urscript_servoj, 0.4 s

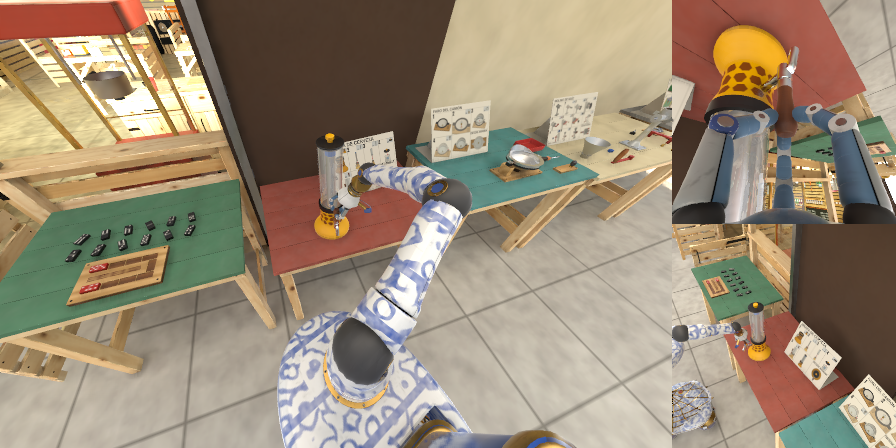R joints 79 62 59 88 -35 44 -106, 540 -305 205, 40 22 -89, 1 97 24, 21, tips 0 -16 144, 17 9 146, -17 10 145. Torso joints 570. Base. Camera 2 104 873, 54 -40 -74, -60 -80 0
servoj([1.3856, 1.0801, 1.0325, 1.5435, -0.6119, 0.7595, -1.8568])
rq_move(217)
set_thumb([0.000, -0.016, 0.144])
set_index([0.017, 0.009, 0.146])
set_middle([-0.017, 0.010, 0.145])
set_torso([0.570])
set_base([0.000, 0.000, 0.0000])

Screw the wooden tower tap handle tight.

servoj([0.9539, 0.6813, 0.4373, 1.8365, -0.5507, 0.2534, -0.8155])
rq_move(244)
set_thumb([0.000, -0.001, 0.136])
set_index([-0.007, -0.004, 0.130])
set_middle([0.007, -0.004, 0.130])
set_base([0.000, 0.000, -0.0001])
